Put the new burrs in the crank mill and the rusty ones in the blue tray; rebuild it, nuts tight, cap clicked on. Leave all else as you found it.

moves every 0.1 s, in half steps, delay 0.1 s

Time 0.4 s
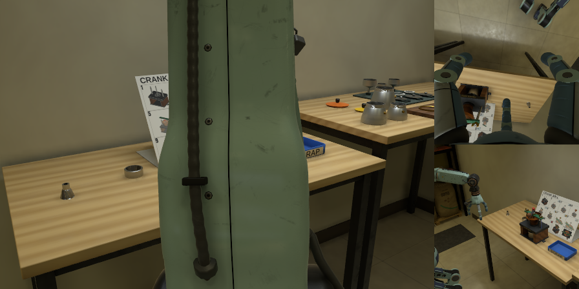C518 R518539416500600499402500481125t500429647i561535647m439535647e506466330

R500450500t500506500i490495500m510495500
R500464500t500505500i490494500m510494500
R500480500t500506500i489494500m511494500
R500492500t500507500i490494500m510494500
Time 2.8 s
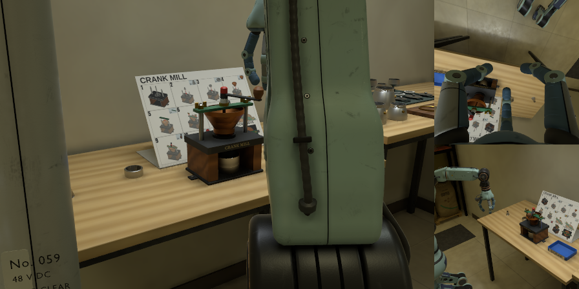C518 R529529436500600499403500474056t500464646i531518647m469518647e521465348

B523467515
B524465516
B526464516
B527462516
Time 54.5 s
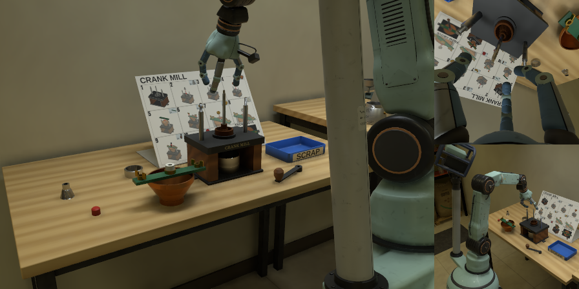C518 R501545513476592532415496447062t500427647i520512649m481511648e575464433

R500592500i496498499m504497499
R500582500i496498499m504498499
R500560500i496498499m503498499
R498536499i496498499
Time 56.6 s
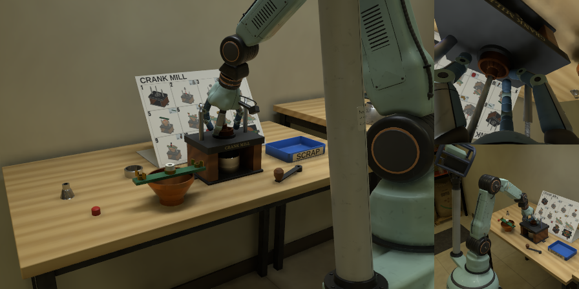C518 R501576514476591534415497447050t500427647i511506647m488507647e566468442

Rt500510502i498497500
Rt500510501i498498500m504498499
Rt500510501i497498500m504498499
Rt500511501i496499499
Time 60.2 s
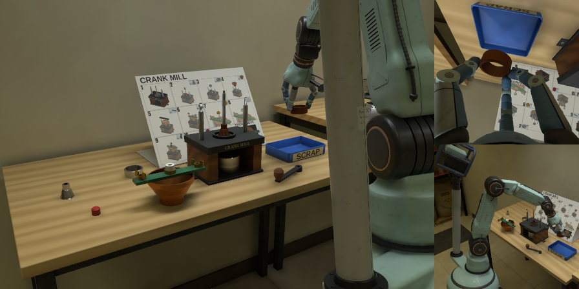C518 R562570550490591540402497482034t500442649i509506648m495503645e576469450

R516584510
R508564503501502498500
R502540501
R500516500
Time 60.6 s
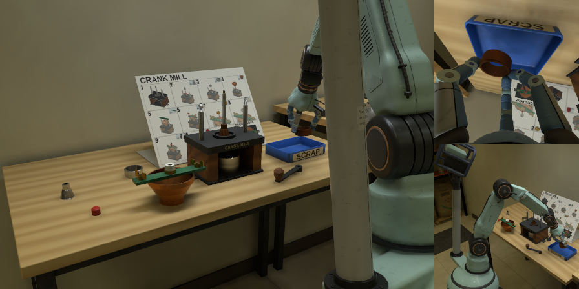C518 R567587553491591540401497485034t500442649i509506648m495503645e576474460

hold
hold
hold
R500506500501500503500
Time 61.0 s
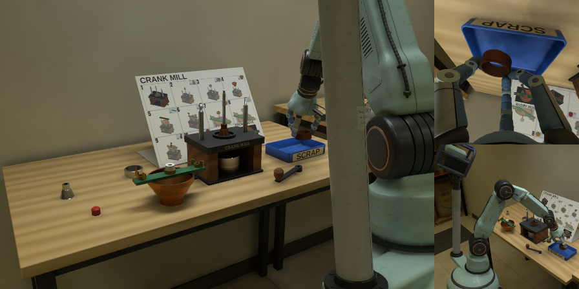C518 R567590553491591540401497485034t500442649i509506648m495503645e575475462

R499514502505500504500
R499530502505500504500
R500542500503500503500
R502542501503500503500
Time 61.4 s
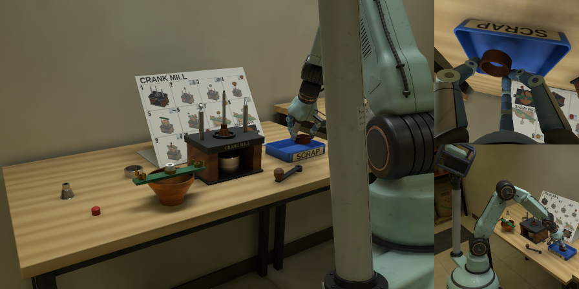C518 R567595553489590543401495485034t500442649i509506648m495503645e575476464

R502534501
R500524500
R498516499
R501508498
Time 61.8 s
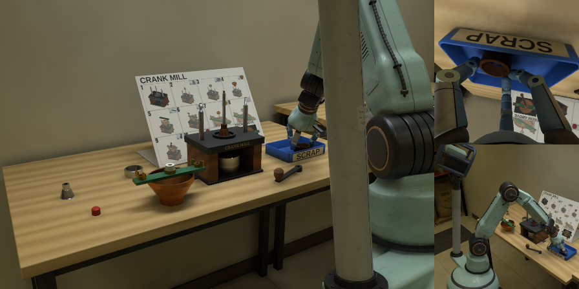C518 R567601554488589544401494485034t500442649i509506648m495503645e575480468

hold
hold
hold
Rt500491499i503501500m497501500
hold
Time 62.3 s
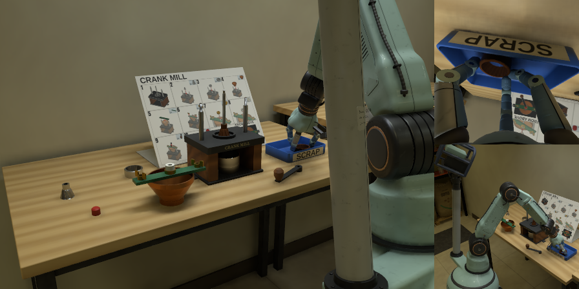C518 R567602553488589544401494485034t500442649i509506648m495503645e575480469

Rt500491499i503502500
R500502500t500491498i503502500m498502500
Rt500493498m498502500
Rt500495499i502501500m498502500
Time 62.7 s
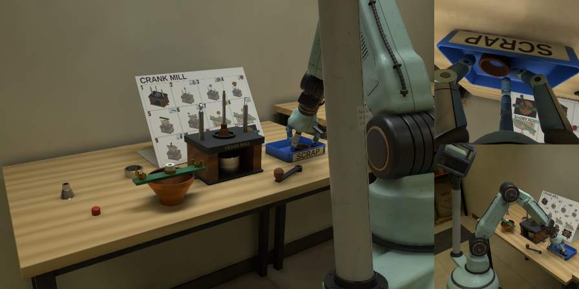C518 R567602553488589544401494485045t500432648i512508648m492504645e575480469

Rt500499500i502500499m497502500
Rt500501500m497502500
Rt500502500m496502501
Rm496503501
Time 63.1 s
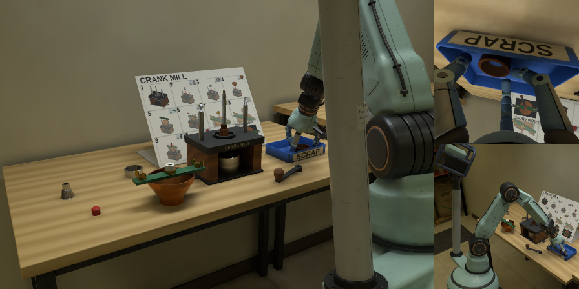C518 R567602553488589544401494485051t500428647i514508647m489506645e575480469

Rm497502501
hold
R500498500
R500486500
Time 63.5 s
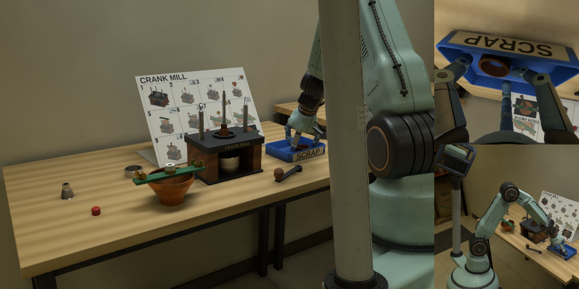C518 R567602553488589544401494485053t500429646i515508647m486508646e575480469

R500470500
R500444500
R499420497
R494404494500498500500
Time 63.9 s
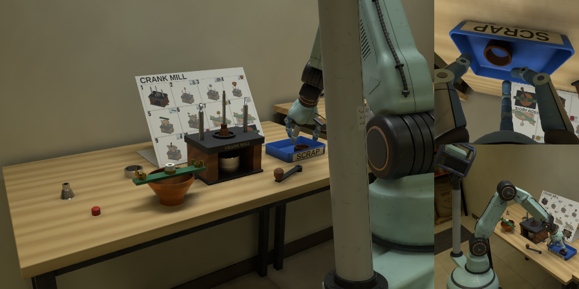C518 R567593554488589544401494485054t500429646i515508647m486508646e576477465

R485398488498496499500
R472400482499494497500
R460406476501492498500
R446416467500490500500
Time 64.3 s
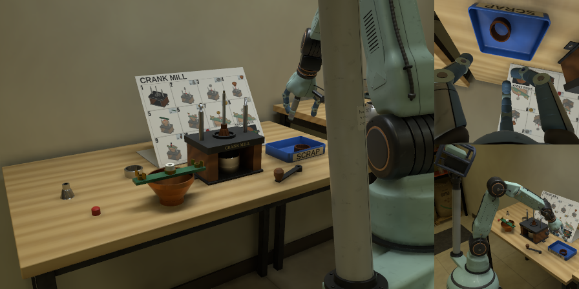C518 R562571550487589543402495482054t500429646i515508647m486508646e576470451

R435428461498488499500
R426440456501486498500
R420450451501484498500
R416456448501484498500
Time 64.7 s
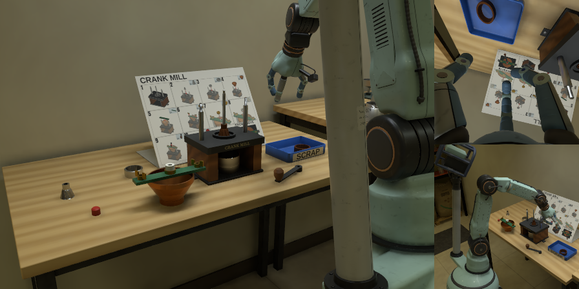C518 R548556541485589543404496473054t500429646i515508647m486508646e576465438

R414460447500484500500
R416462448500484500500
R416460448500484500500
R416460448501484498500
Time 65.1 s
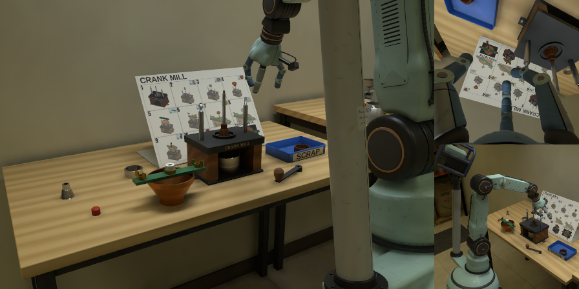C518 R529547530481589541408498461054t500429646i515508647m486508646e578463431

R416460450501484498500
R421464452500484500500
R428468456500486500500
R449476470500490500500
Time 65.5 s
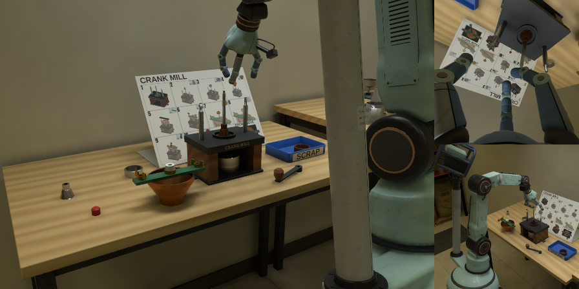C518 R511539519478589540413500451054t500429646i515508647m486508646e580463428

R469486481499492502500
R486494491
hold
R500500500500500500500
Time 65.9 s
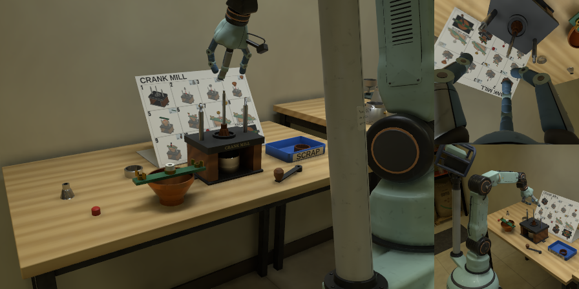C518 R505536515476589538415499447054t500429646i515508647m486508646e580463429

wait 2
Rt500509501i498499500m501499500
Rt500510502
Rt500510501
Rt500510501
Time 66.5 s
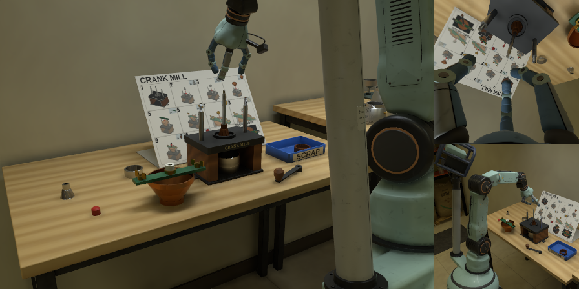C518 R505536515476589539415500447048t500436647i514508647m486508646e580463429

Rt500510500
Rt500510500
Rt500510500
Rt500510499
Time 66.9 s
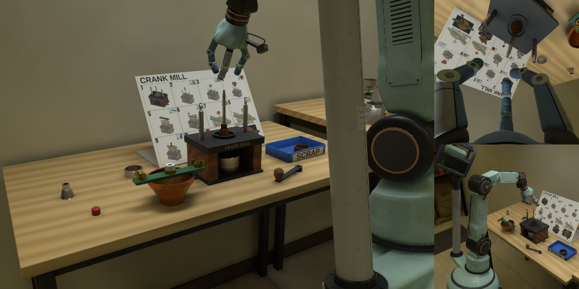C518 R505536515476589539415500447039t500448648i513507647m486507646e580463429

Rt500510499
Rt500510499
Rt500508499
Rt500506499
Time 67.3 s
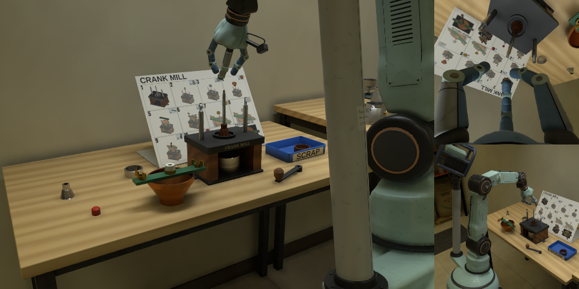C518 R505536515476589539415500447030t500460647i513507647m487507646e580463429

R500502500
R499512502t500501500
R499526502
R499550502
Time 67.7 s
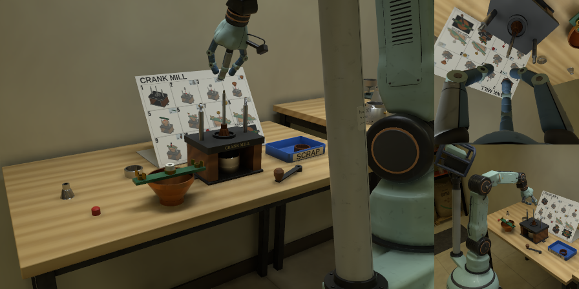C518 R505537515476589539415500447027t500466646i513507647m487507646e579463429

R500574500
R500590500
R500594500
R500588500
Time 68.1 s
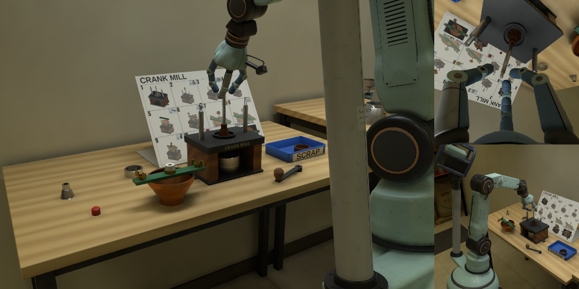C518 R505552515476589539415500447027t500466647i513507647m487507646e576464432

R500578500
R500558500
R500542500
R500530500
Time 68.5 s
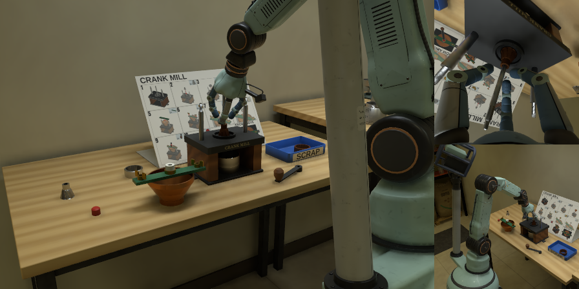C518 R505569515476589539415500447027t500466647i513507647m487507646e571466438

R500524500
R500514500
hold
hold
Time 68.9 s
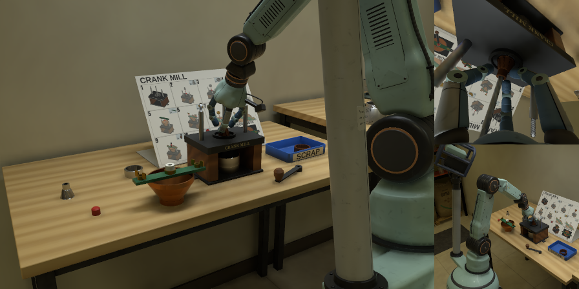C518 R505574515476589539415500447027t500466647i513507647m487507646e569467440

Rt500504501i497499500m503499500
Rt500503501
Rt500503501
Rt500503501i497498500m503498500
Rt500503501
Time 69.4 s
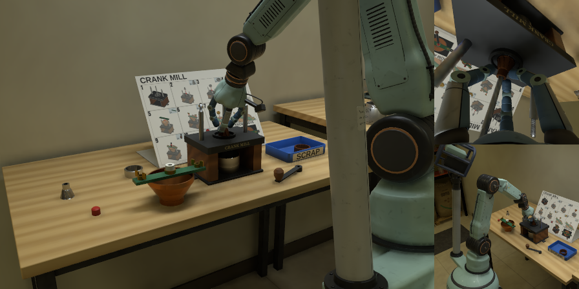C518 R505574515476589539415500447021t500469648i511507647m489507646e569467440

Rt500503501i497498499m503498500
Rt500503501i496497498m503498499
Rt500503501m504498499
Rt500504500i496497498
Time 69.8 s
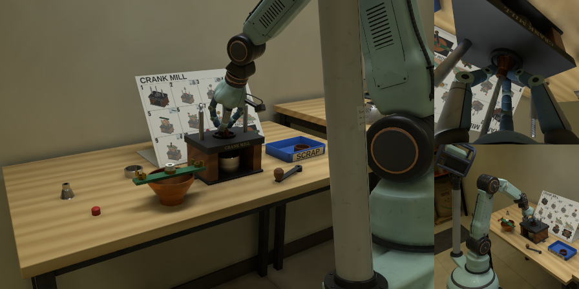C518 R505574515476589539415500447015t500473649i508505646m492505646e569467440

Rt500505500
Rt500506499
Rt500506499i497496498
R500498500t500508498
R500490500t500509498i498494498
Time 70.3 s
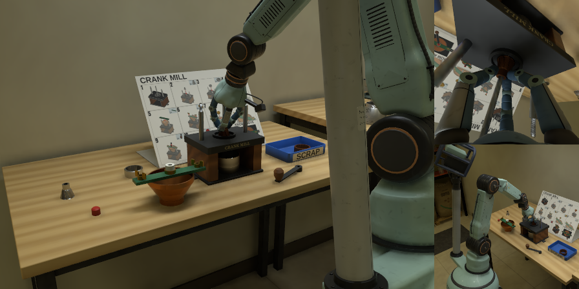C518 R505574515476589539415500447012t500476650i508505646m493504646e569467440

R500478500t500509497
R500466500t500511496i497493498m502498499
R500460500
R500454500
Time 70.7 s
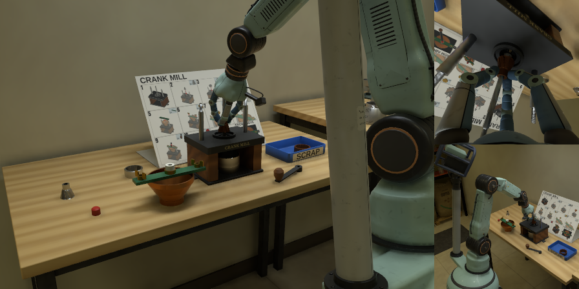C518 R505569515476589539415499447011t500477650i508506647m493505647e571466438

R500446500
R500438500
R500432500
R500430500
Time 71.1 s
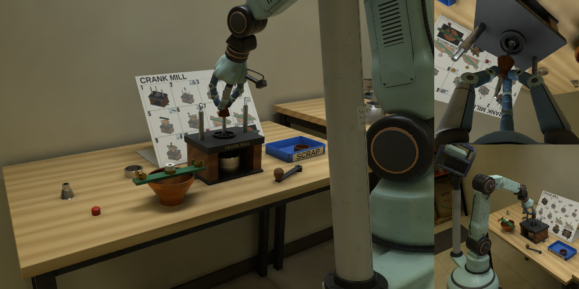C518 R505556515476589538415499447011t500478649i508506648m493505647e575464434

R500428500
R500428500
R505432504
R527452520500498500500
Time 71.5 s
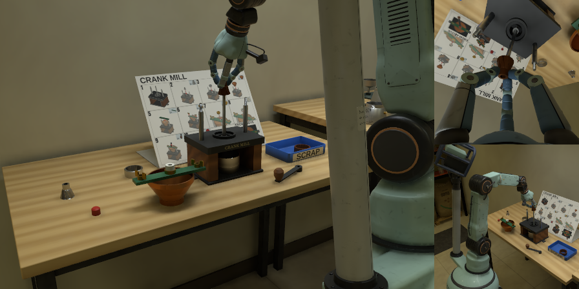C518 R505541515476589538415499447011t500479649i509506648m493506647e578463430

R554476540500496500500m502496498
R572502554501496498500i496494497m502495497
R580520561501496498500m502494497
R582528562500496500500t500507498m503493497
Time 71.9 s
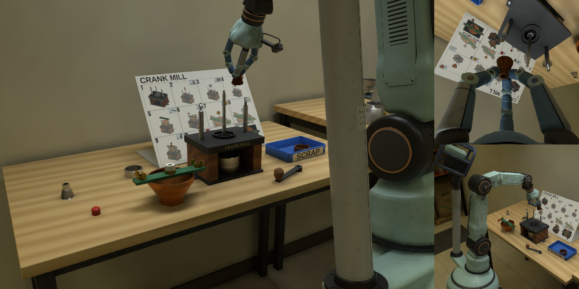C518 R518537525475589538416500445010t500479649i509506648m494504646e579463429

R580528561502494501500
R580532561503494499500m504495497
R579540559501496498500
R572552554501496498500
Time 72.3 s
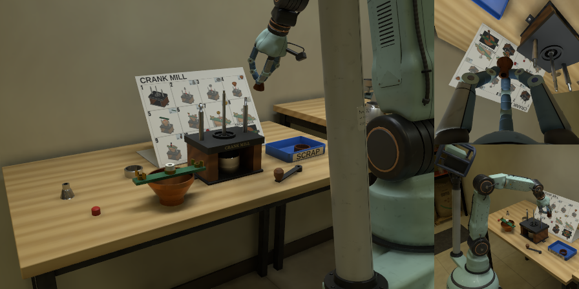C518 R535544538473589537419499442009t500479649i510505648m494502645e577464434

R569564551501496498500
R559574544501496498500
R550582538
R540592531502498501500
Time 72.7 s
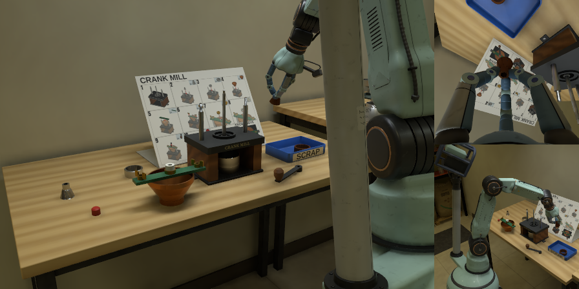C518 R549559549472589536421499439009t500479649i510505648m494501645e576467445

R530598523
R520596515
R512584508501500498500
R506564502
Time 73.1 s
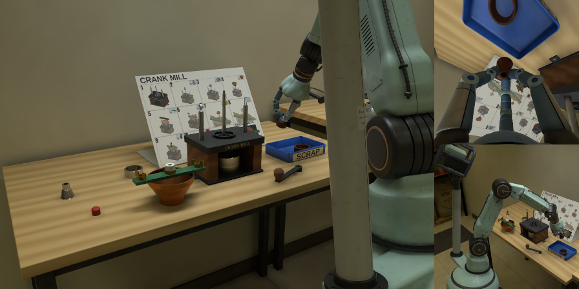C518 R555580553471589536421499438009t500479649i510505648m494501645e576473458

R500538500
R500518500
R500504500
hold
